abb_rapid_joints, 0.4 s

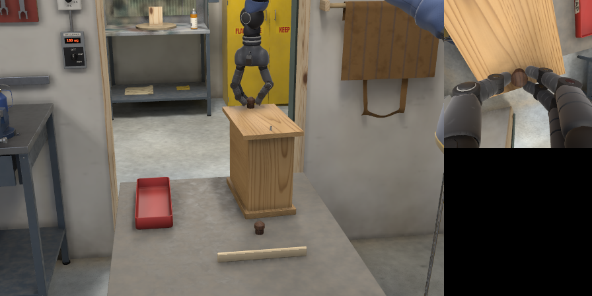R joints 124 48 -124 111 -75 19 157, 718 -330 304, 0 2 -100, 99 -15 -1, 21, tips 0 -23 177, 15 22 179, -15 20 179. Torso joints 793. Base. Camera 668 1509 797, 8 -94 -34, -100 -8 -1
MoveAbsJ [124.5,47.7,-123.5,110.6,-75.2,19.0,157.2], vmax, fine, tool0;
g_MoveTo 21.4;
Set_thumb [0.0,-22.8,176.7];
Set_index [15.2,22.1,178.5];
Set_middle [-15.2,20.1,178.5];
Set_torso [793.0];
Set_base [0.0,0.0,0.0];

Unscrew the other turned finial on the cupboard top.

MoveAbsJ [126.2,47.0,-126.2,110.6,-73.3,19.9,119.8], vmax, fine, tool0;
g_MoveTo 2.8;
Set_thumb [0.0,0.7,166.5];
Set_index [15.2,2.5,171.3];
Set_middle [-15.2,1.8,171.1];
